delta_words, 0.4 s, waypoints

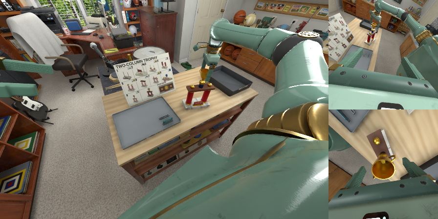R 242 350 586, -2 100 0, 0 0 100, 104. L -268 132 203, 85 37 39, 47 -15 -87, 110. Camera 619, 0 76 65, 100 0 0

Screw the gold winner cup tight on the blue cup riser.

R up 1 tipaway 1 ccw 48 L right 0 tipaway 0
